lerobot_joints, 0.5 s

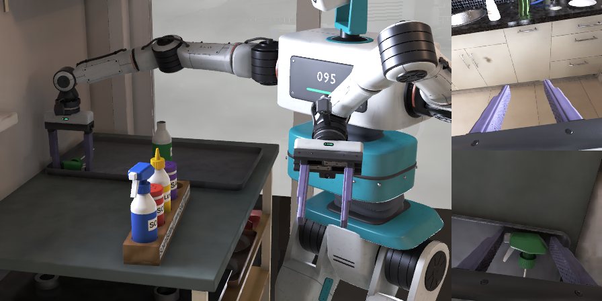R joints 88 84 -112 39 109 -74 -79, 288 -772 21, 0 0 -100, 53 -85 0, 89. L joints 117 12 -118 141 69 -110 158, 396 184 192, 71 46 -53, 55 -84 0, 65. Torso joints 339. Base. Camera 1350 868 701, -68 -66 -31, -70 72 0
{"right_j1.pos": 87.6, "right_j2.pos": 83.6, "right_j3.pos": -112.3, "right_j4.pos": 39.4, "right_j5.pos": 109.3, "right_j6.pos": -74.4, "right_j7.pos": -78.6, "right_grip.pos": 69, "left_j1.pos": 116.9, "left_j2.pos": 11.8, "left_j3.pos": -117.7, "left_j4.pos": 140.8, "left_j5.pos": 69.0, "left_j6.pos": -110.5, "left_j7.pos": 158.3, "left_grip.pos": 51, "t1.pos": 339.1, "forward.pos": 0.0, "left.pos": 0.0, "turn_left.pos": 0.0}

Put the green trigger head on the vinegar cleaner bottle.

{"right_j1.pos": 90.8, "right_j2.pos": 84.7, "right_j3.pos": -111.2, "right_j4.pos": 40.6, "right_j5.pos": 106.0, "right_j6.pos": -77.0, "right_j7.pos": -77.7, "right_grip.pos": 51, "left_j1.pos": 119.6, "left_j2.pos": 11.0, "left_j3.pos": -117.2, "left_j4.pos": 139.8, "left_j5.pos": 70.3, "left_j6.pos": -106.5, "left_j7.pos": 155.2, "left_grip.pos": 58, "t1.pos": 339.0, "forward.pos": 0.0, "left.pos": 0.0, "turn_left.pos": 0.0}
